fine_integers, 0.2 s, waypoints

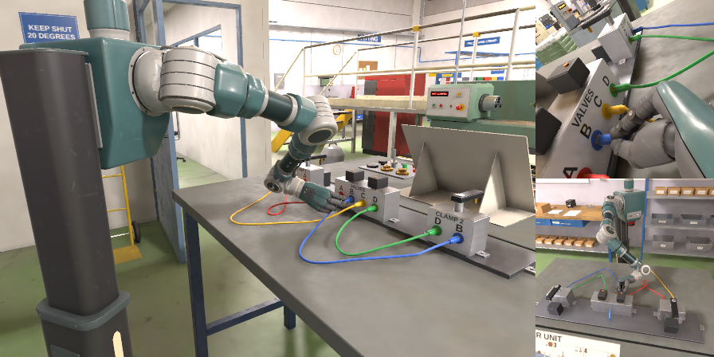R 582 -365 53, 64 -64 -42, -72 -70 -2, 0, tips 15 36 125, 23 47 124, 7 52 127, -10 41 62, -22 40 56. Base. Camera -489 -534 415, 90 36 -26, 36 -93 -2
58229,-36549,5308,21631,-9332,13907,0,1510,3552,12506,2302,4664,12448,714,5211,12732,-992,4079,6174,-2164,3980,5552,0,0,0

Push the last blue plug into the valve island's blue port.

58089,-36487,5094,21684,-9355,13849,0,1590,4539,12208,2199,4462,12399,554,4324,12315,-998,4086,6187,-2153,3981,5577,-18,18,2
